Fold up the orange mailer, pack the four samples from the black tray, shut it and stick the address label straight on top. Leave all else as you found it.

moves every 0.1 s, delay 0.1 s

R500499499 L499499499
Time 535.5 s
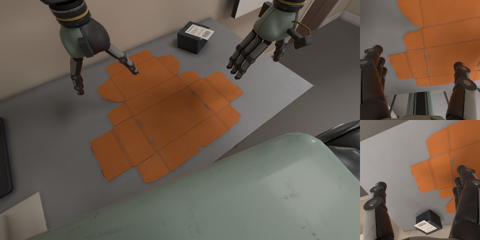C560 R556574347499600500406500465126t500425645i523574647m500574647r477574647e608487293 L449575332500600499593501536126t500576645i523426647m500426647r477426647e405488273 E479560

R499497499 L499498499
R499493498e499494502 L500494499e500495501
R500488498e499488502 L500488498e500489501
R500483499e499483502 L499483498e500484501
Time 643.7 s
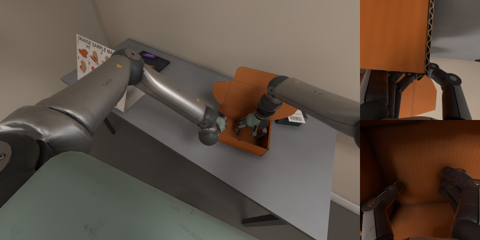C555 R587664355500600501408499540068t500460644i523548646m500546646r477544646e601561290 L545652367534556576408501540004t500510644i523478645m500488646r477500643e464565348 E524554

L500522499498495506500
L500522499498493507500
L500523499498492508500
L501520498499491508500
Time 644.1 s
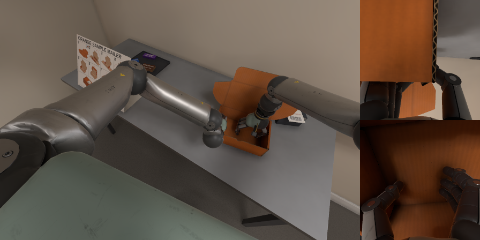C555 R587664355500600501408499540068t500460644i523548646m500546646r477544646e601561290 L545653367526556579406496534004t500509644i523480645m500487647r477506640e465575346 E524554

L501520498500491508500
L500521498499492508500
L499521499498495506500
hold
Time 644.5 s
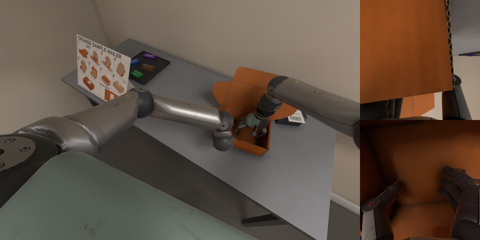C555 R587664355500600501408499540068t500460644i523548646m500546646r477544646e601561290 L546654367510555583403487521005t500510645i523480645m500487646r477508639e469594336 E524554

hold
R498508494 L498516499495502500500t500489495m500506498r500494504
R492499494498499500500t500494501r500500501 L498511499493505499500t500496498m500502499r500498501
R489487496499499500500t500494500m500500501r500501500 L498507499493507498500t500500499m500499500r500499500
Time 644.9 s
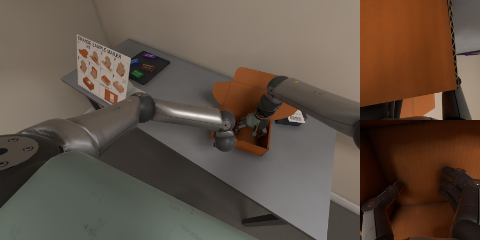C555 R586664354500600501409500541069t500459645i523548646m500546646r477544646e601561289 L546653367511555583403487522005t500510645i523480645m500488646r477509639e468593336 E524554

R488473497500500499500t500498500i500495500m500498500r500499500e505480499 L498503498494507498500t500500499i500499500
R489459493502500498500 L498498498494506497500t500499499i500498500m500498500r500496502
R492452488504500498500t500501500m500498500r500499500e520467490 L499494497495507496500t500499500m500498500
R498455482504503500500e523466484 L499490498496507496500t500501500i500496500m500496500r500493503
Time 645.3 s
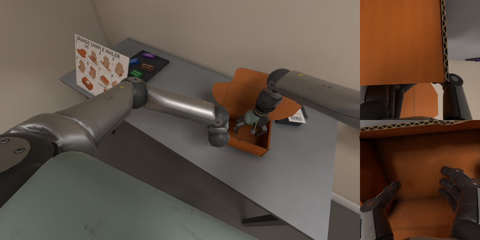C555 R580654350501600501408500540072t500455645i523544647m500544646r477543647e604553286 L545653365521561576405493532009t500513645i523479645m500487646r477510637e462582341 E524554

R503463478503507503500t500501500i500499500m500498500r500498500 L500489498495507497500t500508500i500492501m500493501r500486505
R507475479500515508500t500505500i500495500m500495500r500495500 L500493498492506498500t500512500i500488501m500490500r500479506
R510486481498521512500t500508500i500492500m500492500r500491500 L500499499490505499500t500513500i500487501m500490500r500478505
R512492482498524513500t500511500i500490500m500490500r500489500 L500504500489504500500i500492501m500494500r500479504
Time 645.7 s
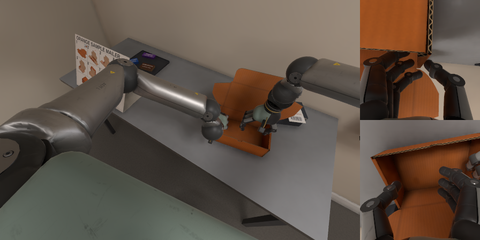C555 R581638343497600506414494550068t500456645i523542647m500542646r477542647e616543277 L545650365531566568409500541021t500519645i523471646m500480647r477496642e456571346 E524554

R514494480498525514500t500503500i500499500m500498500r500499500 L500508500490504500500t500502500i500499501m500500501r500489503
R515494477498525514500t500514497i500493499m500493499r500493499 L499514500492504500500t500501500m500501500r500494501
R515494477498524514500t500502500i500497500m500498500r500498500 L498519500495503500500t500498500i500501500r500501501
R514494477498524514500t500504500i500495500m500495500r500496500 L498513500497501499500t500495500i500504500m500504500r500505500
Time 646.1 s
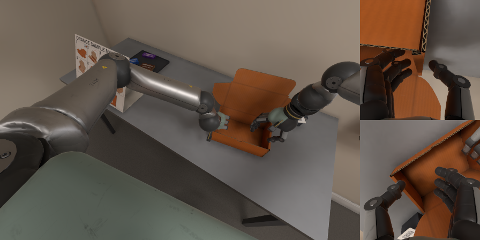C555 R587635334479598508440481578052t500465645i523535647m500534646r477534646e627547261 L545654364534575556411506546032t500526645i523465647m500476647r477478646e451568347 E524554

R515494478498525514500t500509499i500495500m500495500r500495500e520509458 Li500505500m500505500
R515494477498525514500t500500501i500499500m500499500r500499500e518507456 L499501500t500495500i500505500m500505500r500505500e501498501
R514494477498524514500t500499500i500499500m500500501e515509457 L499500499t500495500i500505500m500505500r500505500
R515494477498524514500m500501500r500501500e512508454 Lt500495500i500505500m500505500r500505500
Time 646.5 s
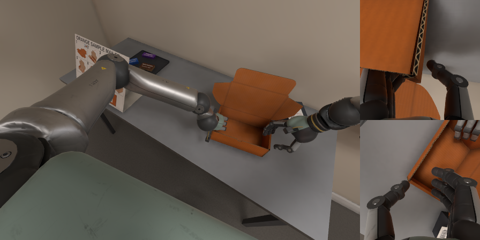C555 R594631324462591517482474595041t500471645i523530647m500530646r477529646e638552237 L545657365536576554412508546022t500521645i523470647m500481647r477483647e451568347 E524554

R514495478499524514500t500498500e510505454 Lt500495500i500505500m500505500r500505500
R514495478499524514500e506506451 Lt500495500i500505500m500505500r500505500
R514493478498524514500 Lt500495500i500505500m500505500r500505500
R514494477498525514500 Lt500495500i500505500m500505500r500505500
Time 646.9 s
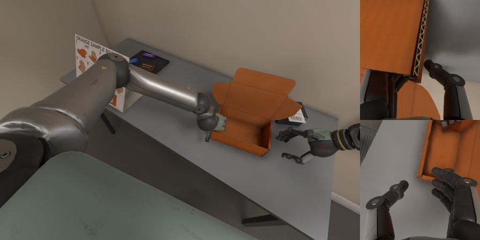C555 R599629316453583529517476596044t500469645i523530647m500530646r477530646e641553221 L544657365536576554412508546012t500516645i523475647m500486647r477488647e450568347 E524554

R512494477498524514500 Lt500499500i500505500m500505500r500500499
R513494477498524514500 Li500505500m500506500
R513494478499524513500 Li500505500m500500499r500500499
R512494479499523513500 L499500500i500505500m500500499
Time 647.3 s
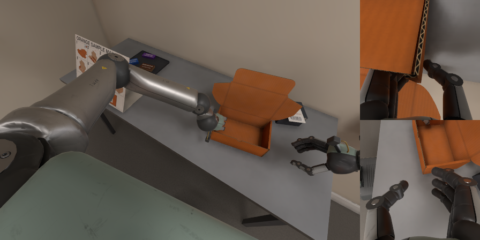C555 R606627307450574545555487583044t500469645i523530647m500530646r477530646e640553201 L544657365536576554412508546007t500515646i523481647m500490648r477489647e450568347 E524554

R509495481499520511500 Li500505500r500499500
R506497487499514508500 Li500505500
R503498494500507504500 Li500505500
Li500505500
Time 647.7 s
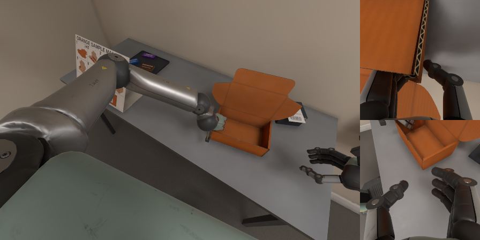C555 R611625300454567558578499563044t500469645i523530647m500530646r477530646e636550186 L545657365535576554412508546008t500515645i523487647m500489647r477488646e451568348 E524554

Li500503500
Lt500487494i500506497m500507497r500506498
Lt500476487i500512494m500513494r500512495
Lt500469481i500517492m500518492r500516493
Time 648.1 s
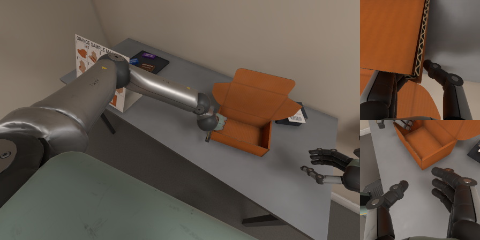C555 R611625299454567559579500561044t500469645i523530647m500530646r477530646e636549184 L545657365535576554412508546006t500514645i523490647m500489647r477489646e451568347 E524554

hold
R498499499 L498499499i500516492
R498498499 L497499499
R498498499
hold
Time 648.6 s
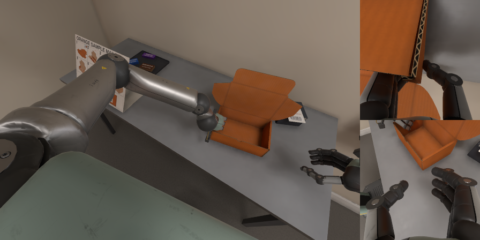C555 R611625299454567559579500561044t500469645i523530647m500530646r477530646e636549184 L544658365536576554412508546003t500511644i523490646m500490646r477490646e450568347 E524554

hold
hold
B500503498
B501509495
B501516491
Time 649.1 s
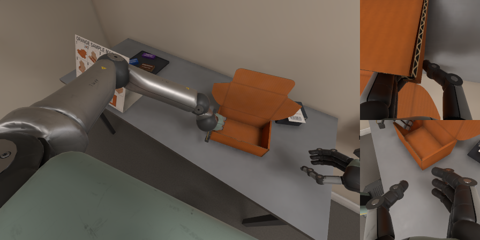C555 R610625299454567559579500561044t500469645i523530647m500530646r477530646e636549185 L544658365535576554412508546003t500511644i523490646m500490646r477490646e450568347 E524554

B502523487
B502531482
B503538478
B503543475
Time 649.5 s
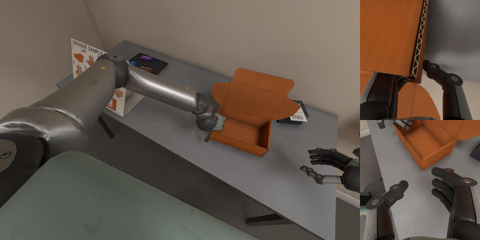C555 R610625299454567559579500561044t500469645i523530647m500530646r477530646e638549185 L543658365535576554412508546003t500511644i523490646m500490646r477490646e450568346 E524554

B504549472
B505555468
B506559466
Lt500472483r500515493 B506562464
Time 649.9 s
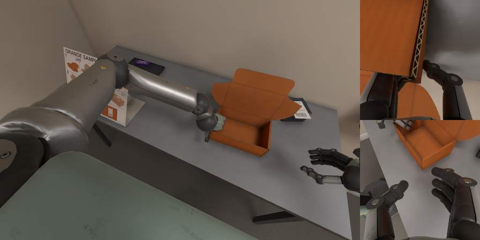C555 R610624299454567559579500561044t500469645i523530647m500530646r477530646e639549185 L544657365536576554412508546003t500511644i523490646m500490646r477490646e451568346 E524554

B506565462
L499499499 B506568461
B507571459
B507572458
